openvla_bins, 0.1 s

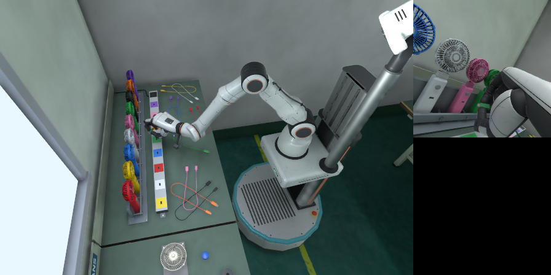R -314 -33 1371, -64 31 70, -64 -73 -26, 0, tips 23 52 154, 26 80 157, 9 64 89, -14 61 79, -32 59 72. Base. Camera 1137, -1 -64 -77

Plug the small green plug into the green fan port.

131 132 126 133 118 119 0 128 128 128 128 128 128 128 128 128 128 128 128 128 128 128 128 128 128
